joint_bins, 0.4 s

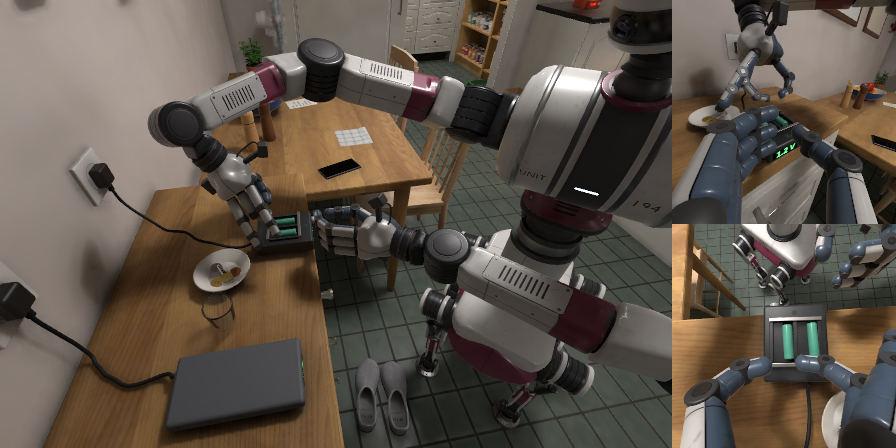R joints 145 63 43 65 -50 -110 -48, 509 -511 78, -37 36 -86, 70 72 0, 24, tips 0 -22 129, 23 103 129, 0 20 131, -23 102 129. L joints 94 -7 87 87 1 10 -14, 478 -383 87, 9 -99 -7, -100 -9 0, 15, tips 0 18 145, 23 -15 146, 0 -15 146, -23 -15 146. Torso joints 120. Camera 840 -78 502, -58 -46 -67, -58 81 -4

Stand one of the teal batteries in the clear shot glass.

128 131 127 134 127 132 130 47 128 128 128 128 128 128 128 128 128 128 128 128 126 121 128 119 127 126 128 31 128 128 128 128 128 128 128 128 128 128 128 128 128
